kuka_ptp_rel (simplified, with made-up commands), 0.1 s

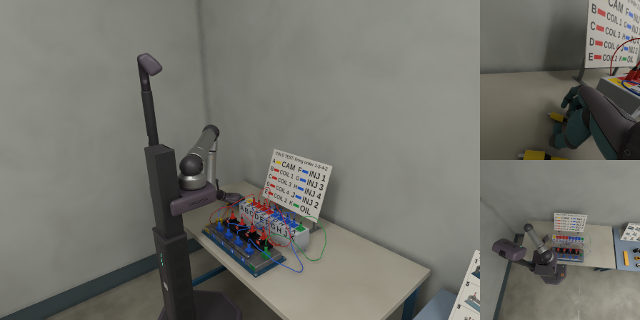R joints -40 75 -1 124 48 -70 52, 424 117 22, 50 21 -84, 69 -68 25, 21, tips 17 21 107, 17 70 108, 7 43 74, -10 40 66, -21 39 59. Torso joints 805. Base. Camera -579 -1273 903, 56 76 -32, 79 -61 -4

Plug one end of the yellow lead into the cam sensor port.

PTP_REL {A1 0.59, A2 -0.27, A3 -0.04, A4 0.10, A5 -1.03, A6 0.69, A7 0.42}
GRIP(16.9)
SET_index({index_x -0.3, index_y -2.0, index_z -0.1})
